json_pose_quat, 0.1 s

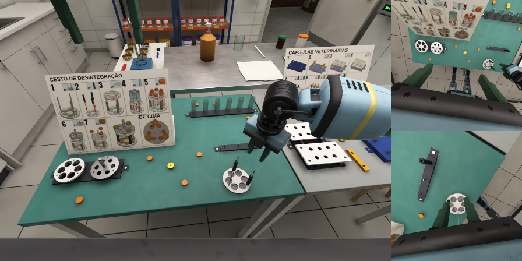R 434 -194 117, 0 0 -100, -72 -70 0, 34. L 480 172 445, 0 0 -100, 0 -100 0, 110. Base. Head 0 47. Camera 120 0 561, 68 0 -73, 0 -100 0
{"right": {"position": [0.434, -0.194, 0.117], "rotation": [0.002, 0.922, -0.388, 0.001], "gripper": 0.034}, "left": {"position": [0.480, 0.172, 0.445], "rotation": [0.001, 1.000, 0.000, 0.001], "gripper": 0.110}, "base": [0.000, 0.000, 0.000], "head": [0.001, 0.820]}

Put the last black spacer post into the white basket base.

{"right": {"position": [0.478, -0.206, 0.107], "rotation": [0.002, 0.916, -0.400, 0.001]}, "left": {"position": [0.480, 0.172, 0.446]}}
